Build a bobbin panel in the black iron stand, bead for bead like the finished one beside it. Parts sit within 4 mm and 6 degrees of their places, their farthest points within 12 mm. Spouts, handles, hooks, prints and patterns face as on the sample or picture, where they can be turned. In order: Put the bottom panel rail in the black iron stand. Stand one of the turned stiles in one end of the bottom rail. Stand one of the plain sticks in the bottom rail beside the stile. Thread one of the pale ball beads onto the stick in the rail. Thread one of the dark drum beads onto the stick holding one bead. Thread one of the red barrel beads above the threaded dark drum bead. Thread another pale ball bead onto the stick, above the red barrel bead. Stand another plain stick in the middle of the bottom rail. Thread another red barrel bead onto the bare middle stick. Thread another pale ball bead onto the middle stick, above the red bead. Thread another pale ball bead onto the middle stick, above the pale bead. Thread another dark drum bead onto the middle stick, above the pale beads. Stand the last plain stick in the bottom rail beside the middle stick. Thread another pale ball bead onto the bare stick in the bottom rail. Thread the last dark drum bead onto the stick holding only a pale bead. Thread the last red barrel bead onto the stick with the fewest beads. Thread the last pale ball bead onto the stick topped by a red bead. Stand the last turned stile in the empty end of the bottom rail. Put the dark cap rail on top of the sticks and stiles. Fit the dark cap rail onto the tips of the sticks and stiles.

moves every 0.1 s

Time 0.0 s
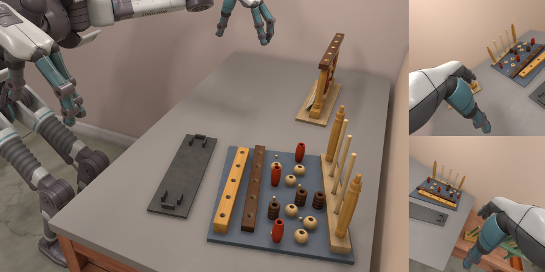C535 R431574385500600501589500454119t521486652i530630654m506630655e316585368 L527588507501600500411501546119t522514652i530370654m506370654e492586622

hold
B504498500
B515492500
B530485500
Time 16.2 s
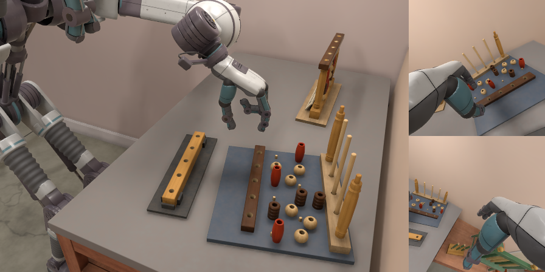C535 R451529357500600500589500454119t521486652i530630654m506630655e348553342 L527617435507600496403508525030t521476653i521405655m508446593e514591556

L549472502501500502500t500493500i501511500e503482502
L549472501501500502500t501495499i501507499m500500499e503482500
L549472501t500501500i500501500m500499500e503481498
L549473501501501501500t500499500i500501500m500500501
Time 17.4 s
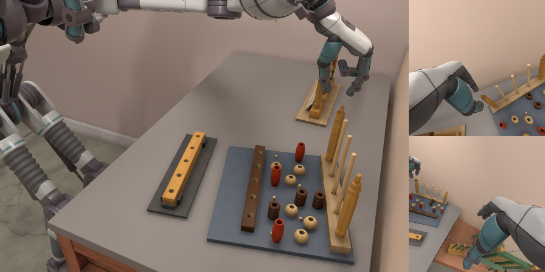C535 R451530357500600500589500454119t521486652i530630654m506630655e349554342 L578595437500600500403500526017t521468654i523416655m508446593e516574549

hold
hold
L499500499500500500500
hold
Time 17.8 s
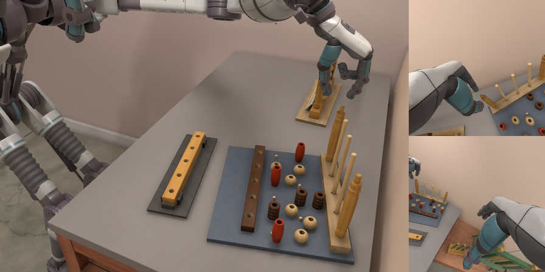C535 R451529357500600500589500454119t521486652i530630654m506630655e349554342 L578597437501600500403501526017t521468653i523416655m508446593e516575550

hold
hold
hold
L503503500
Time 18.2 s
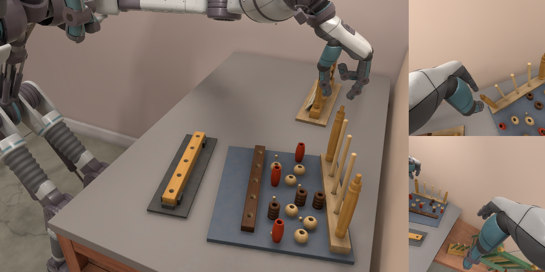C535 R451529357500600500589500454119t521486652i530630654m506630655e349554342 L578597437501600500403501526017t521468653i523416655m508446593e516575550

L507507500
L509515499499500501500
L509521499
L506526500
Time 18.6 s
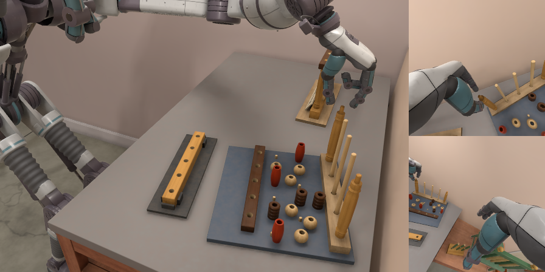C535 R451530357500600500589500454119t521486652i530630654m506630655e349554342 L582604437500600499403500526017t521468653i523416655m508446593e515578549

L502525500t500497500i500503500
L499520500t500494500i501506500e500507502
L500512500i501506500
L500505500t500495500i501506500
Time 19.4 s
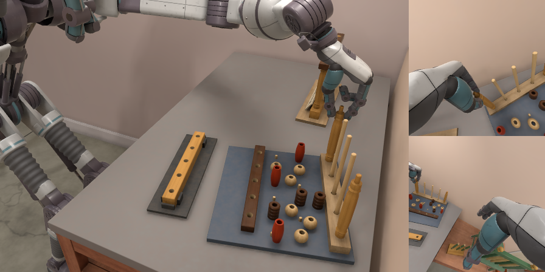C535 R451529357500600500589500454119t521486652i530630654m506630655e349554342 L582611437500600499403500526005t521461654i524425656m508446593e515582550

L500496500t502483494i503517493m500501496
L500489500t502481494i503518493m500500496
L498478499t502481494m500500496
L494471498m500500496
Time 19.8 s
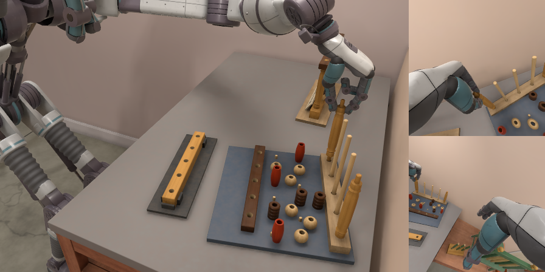C535 R451530357500600500589500454119t521486652i530630654m506630655e349554342 L582605437500600499403500526004t521460653i524426654m508446587e515580550

L482468495m500500496
L469471491m500500496e501485496
L457477487
L450483485m500500496
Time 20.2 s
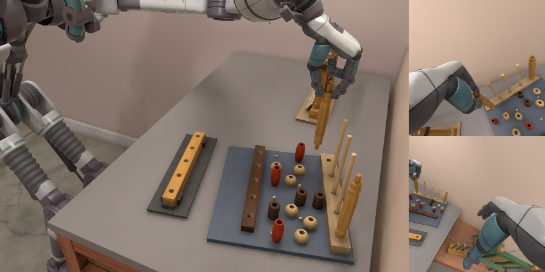C535 R451529357500600500589500454119t521486652i530630654m506630655e349553342 L568594433500600498403501526004t521460653i524426654m508446583e516575548

L445491483
L445493483t503481494m500499497e499498487
L445496483e499496485
L444496483501500501500
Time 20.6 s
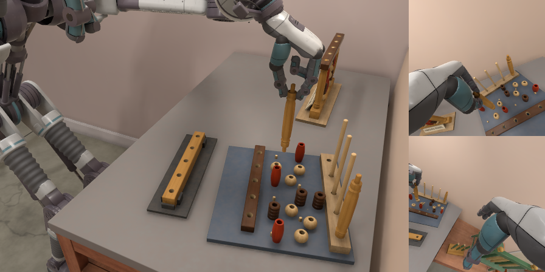C535 R451530357500600500589500454119t521486652i530630654m506630655e348553342 L545592426501600498403501526004t521460653i524426655m508445579e515574544

L444497483
L444496483501500500500e497496477
L444498483e498479481
L444498482e498463484
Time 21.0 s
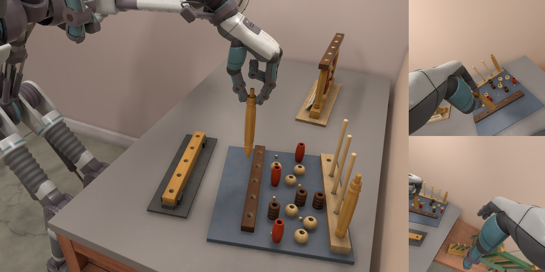C535 R451530357500600500589500454119t521486652i530630654m506630655e349553342 L522591419501600499403502525004t521460653i524426655m508445579e514571536

L444498483e496451484
L444498483e493451480
L444501484e491455477
L445504483e488464472
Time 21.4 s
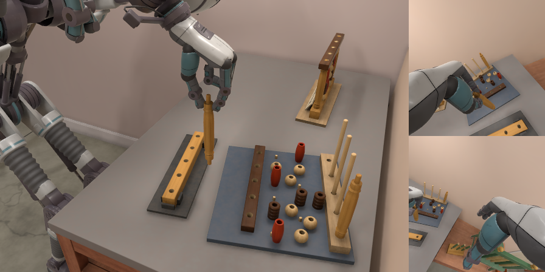C535 R451530357500600500589500454119t521486652i530630654m506630655e349554342 L502591412501600499403502525004t521460653i524426655m508445579e512552528

L447507484e486466471
L452512485e487478471
L464521490e492498477
L478524493e496510483
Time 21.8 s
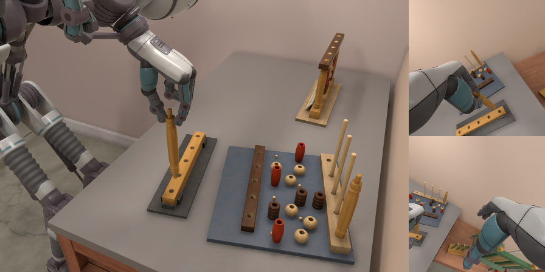C535 R450529357500600500589500454119t521486652i530630654m506630655e349554342 L482596406501600499403502526004t521460653i524426655m508445579e507544517

L491522497e500511493
L497514499t504481494i503517494m500499499
hold
L499503501
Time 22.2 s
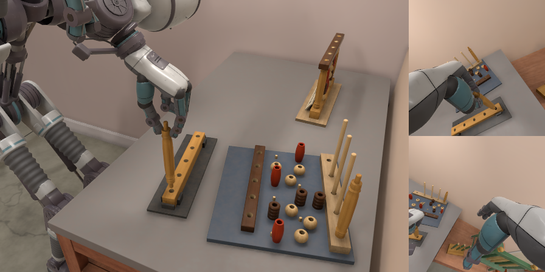C535 R451530357500600500589500454119t521486652i530630654m506630655e348553342 L479602406501600499403501526004t521460653i524426655m508444579e507547515

hold
hold
hold
hold
hold
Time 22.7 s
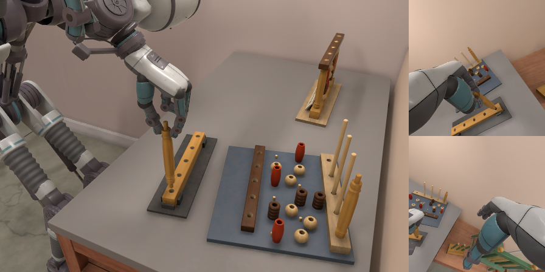C535 R451530357500600500589500454119t521486652i530630654m506630655e348553342 L480602406501600499403501526004t521460653i524426655m508444578e507547515

L501503500
L501506501t504479493i503519493
L501508501
L501507500
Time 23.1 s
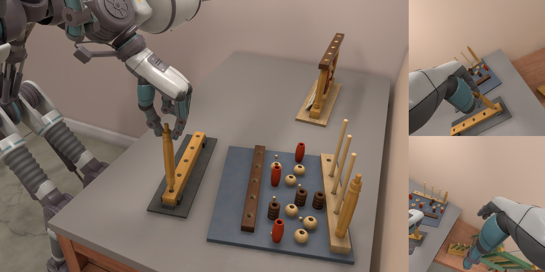C535 R451530357500600500589500454119t521486652i530630654m506630655e348553342 L480604406501600499403501526004t521460653i524426655m508444578e507549516

L500506500
L500506500
hold
hold
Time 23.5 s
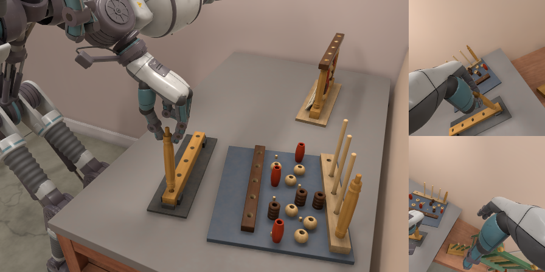C535 R451529357500600500589500454119t521486652i530630654m506630655e348553342 L480606406501600499403501526004t522460653i524426655m508444578e508550515

hold
L500502500t505476492i504523491
Lt504478493i503520493
Lt501493498i501507498
L500501500t500501500i500499500
hold
Lt500501500i500499500
L500497500
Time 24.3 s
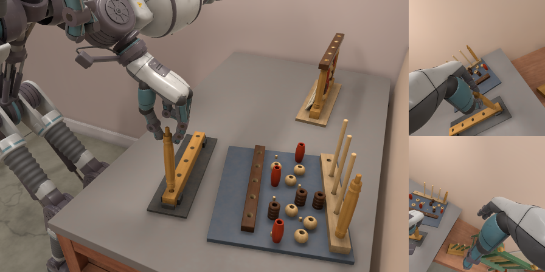C535 R451530357500600500589500454119t521486652i530630654m506630655e348553342 L480606406501600499403501526008t521462653i524424655m508444578e508550515

L500492500t500503500i499498500
L500483500t500507500i498492500m500502503
L499477500t500507500m500501504e497483501
L494476501t500503500m500501509e495474501
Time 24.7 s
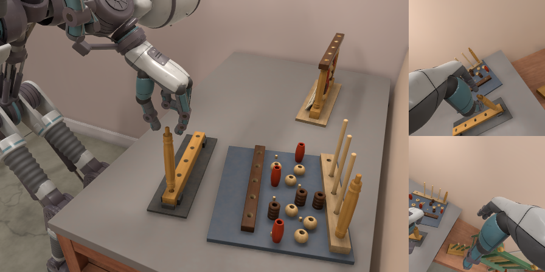C535 R451530357500600500589500454119t521486652i530630654m506630655e349554342 L480599406501600499403501526017t521469653i523416655m509445582e507546516

L488480503m500499506e493468501
L485487504m500500504e494477499
L484495505m500500503e496489497
L489504503m500500503
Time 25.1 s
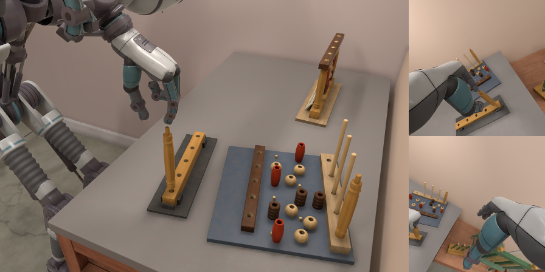C535 R451529357500600500589500454119t521486652i530630654m506630655e348553342 L473595408501600499403501526017t521468653i522415655m509446588e505537515

L496508501m500500503
L499512500m500500503
L500512499
L499514500m500500502
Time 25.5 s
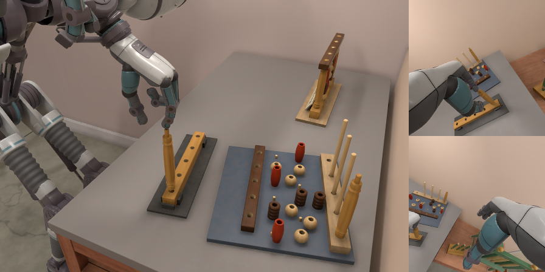C535 R451529357500600500589500454119t521486652i530630654m506630655e348553342 L473598407501600498403502526016t521468653i523417655m509446592e505539514

L499516500i500499500
L500516500
L501515499
Li499497501
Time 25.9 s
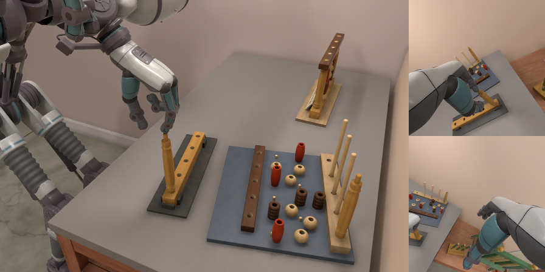C535 R451529357500600500589500454119t521486652i530630654m506630655e348553342 L473601407502600498403502526015t521468653i523419654m509446593e505541514

Li499495501
Li499495502
Li499495502
L501511500i499495502
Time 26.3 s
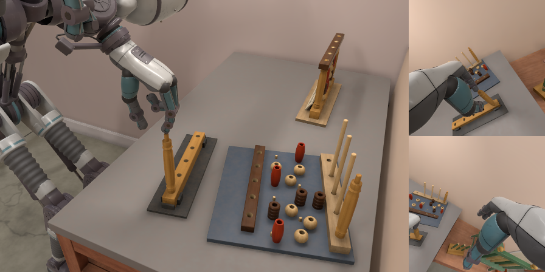C535 R450529357500600500589500454119t521486652i530630654m506630655e348553342 L473601407502600497403503526017t521468653i523416655m509446593e505541514

Li499495501
hold
L500511500
L501507500
L501501500e500499501
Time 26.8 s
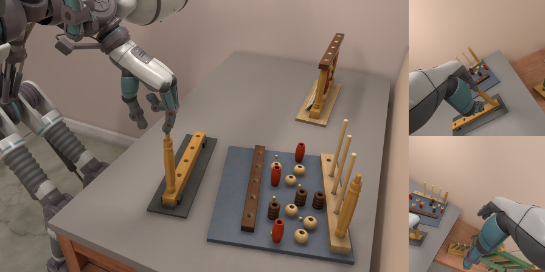C535 R450529357500600500589500454119t521486652i530630654m506630655e348553342 L473601408502600498403503526017t521468653i522414655m509446593e505541514

L501491500e499493502
L503479499e498488503
L511469499i500502500e499485508
L521469500i500503499e501487513
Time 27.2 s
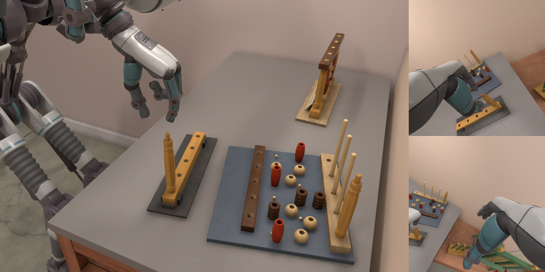C535 R451529357500600500589500454119t521486652i530630654m506630655e349553342 L476592407501600499403501526018t521468653i522413656m509446593e505537515

L536476500e504492518
L547484500i500505499e506498520
L554491499t500496500i500505500e507503520
L556495499e507504520
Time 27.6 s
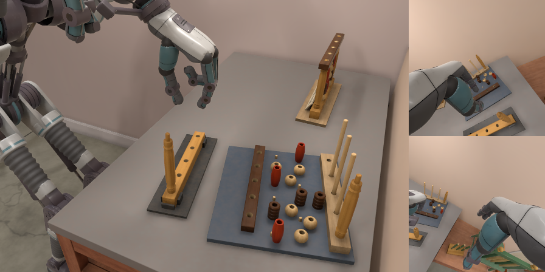C535 R451530357500600500589500454119t521486652i530630654m506630655e349554342 L495586407500600500403500526013t521466653i523419655m509446593e507535523

L556497499i500503500e506505516
L555497499i500503500e505505514
L555499499t501493499i501509498m500500497e505508512
L556500499t500499500i500499500m500500501e504507509
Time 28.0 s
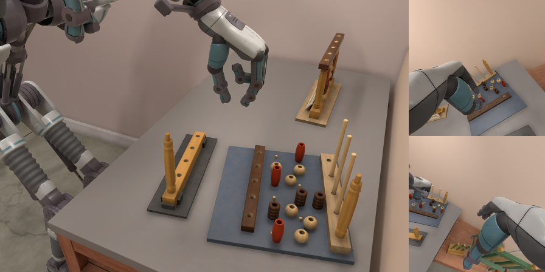C535 R451530357500600500589500454119t521486652i530630654m506630655e349554342 L515584407500600500403500526008t522463653i524423654m509446592e509537528

L556501499i500497501m500500501e503505507
L556502499i499496501e503508505
L556502499e502507501
L556502499e502509497
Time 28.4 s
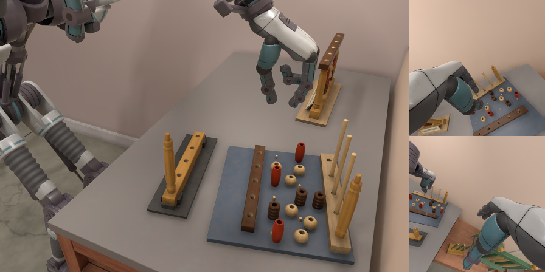C535 R451530357500600500589500454119t521486652i530630654m506630655e349554342 L541585407500600500403500526009t521463653i523421655m509446593e510540530

L555504498e501509496
L555506498e500508494
L553511498
L548515498
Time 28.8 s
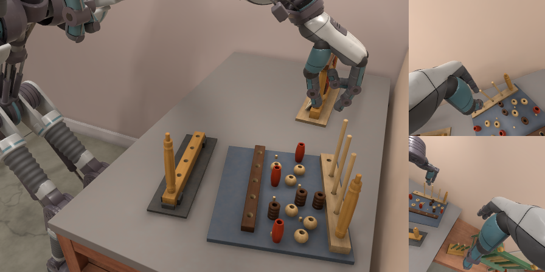C535 R451529357500600500589500454119t521486652i530630654m506630655e349553342 L564587407500600500403500526009t521463653i523421655m509446593e510544527

L536522499
L524524499
L511520499
L504513499e501504500
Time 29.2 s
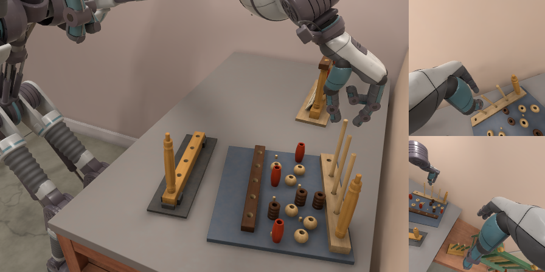C535 R451530357500600500589500454119t521486652i530630654m506630655e349553342 L573596407500600500403500526009t521463653i523421655m509446593e510550524

L500506500
hold
hold
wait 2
L502502499
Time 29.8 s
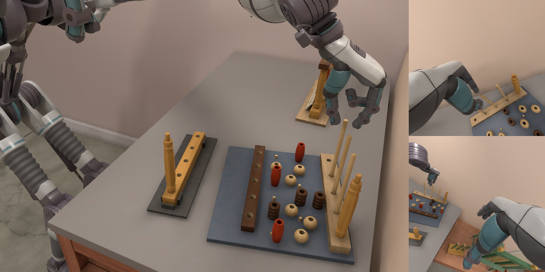C535 R451530357500600500589500454119t521486652i530630654m506630655e348553342 L573597407501600500403501526009t521463653i523421655m509446593e510550524

L504506498
L506513498499500501500
L507518498
L505521499
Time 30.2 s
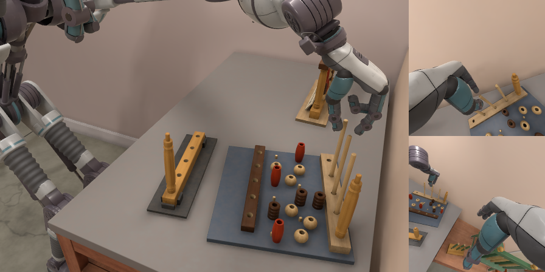C535 R451529357500600500589500454119t521486652i530630654m506630655e348553342 L575602406500600499403500526009t521463653i523421655m509446593e511553523

L502520499t500499500i500502500
L500516500t500496500i501505500
L500510500i501505500
L500504500t500496500i501506500
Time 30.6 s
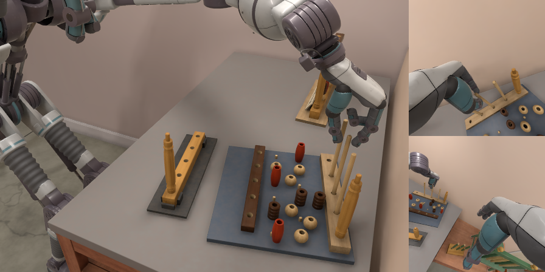C535 R451530357500600500589500454119t521486652i530630654m506630655e348553342 L576608406500600499403500526004t522460653i524425655m509446593e511557523

Lt500497500i501505500
Lt500497500i501505500
Lt499497500i500505500
Lt500501500i500502500
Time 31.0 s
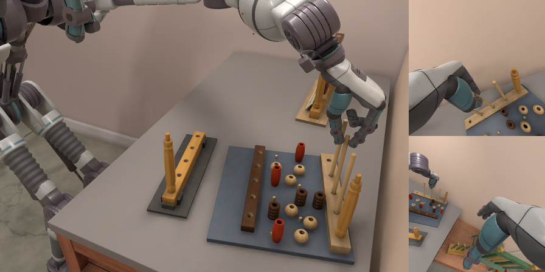C535 R451529357500600500589500454119t521486652i530630654m506630655e348553342 L576609406500600499403500526000t522458653i525430655m509446593e511557523

L500496500t500497499i500504498m500500499e499493501
L499490500t501493498i501507497m500501496e499491500
L498479500t501490497i501508497
L495472501m500500496
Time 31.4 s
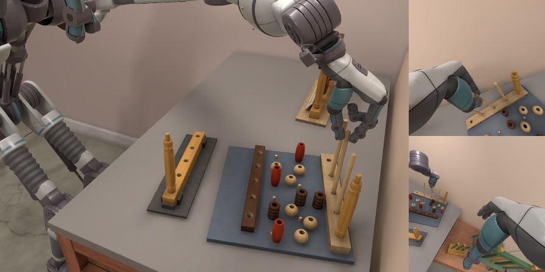C535 R451530357500600500589500454119t521486652i530630654m506630655e349553342 L575606406500600499403500526000t521457653i525432655m509446590e511554523

L483468503m500500496
L470470504i501508497m500500496e500480513
L457477507t501492498m500500496
L449484509m500500496
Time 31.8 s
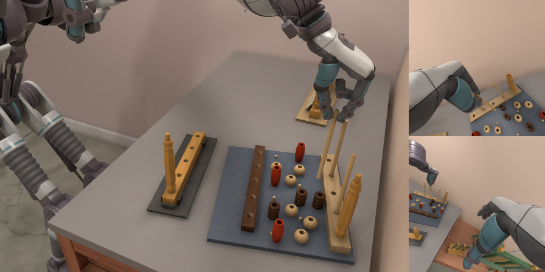C535 R451530357500600501589500454119t521486652i530630654m506630655e348553342 L564593407500600498403501526000t521456652i525431655m509446585e511547528

L444490509501500500500e502490517
L443493509m500500496e500487514
L443495509e500489512
L443497510e500493508
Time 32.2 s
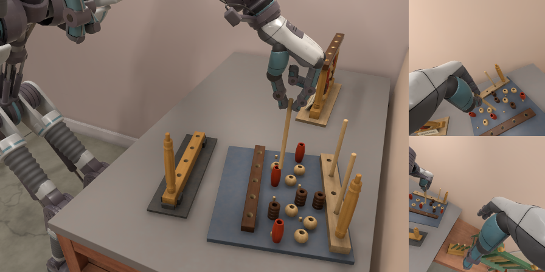C535 R451530357500600501589501454119t521486652i530630654m506630655e349554342 L541590411501600498403502526000t521456653i525431655m509446580e511543535

L443496509m500498499e499491506
L442500509e498491502
L443498509
L443500509502500501500
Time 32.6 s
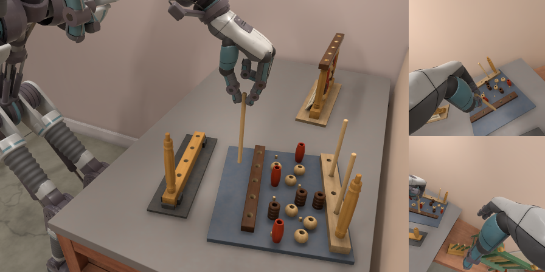C535 R451529357500600500589500454119t521486652i530630654m506630655e349554342 L517588414501600498403502526000t521456653i525431655m509444579e511539537

L443501509e497494492
L443503509e496492490
L445508508e496495487
L450514508e497500486
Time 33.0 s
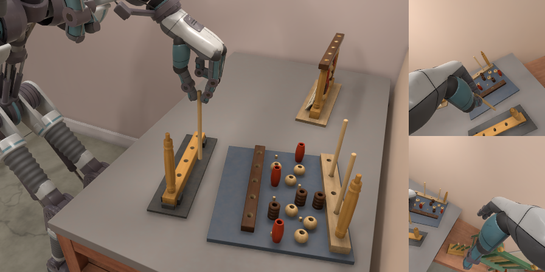C535 R451529357500600500589500454119t521486652i530630654m506630655e349553342 L497589418501600499403502526000t521456653i525431655m509444579e510537533

L464521506
L478526503
L490523501
L496515500
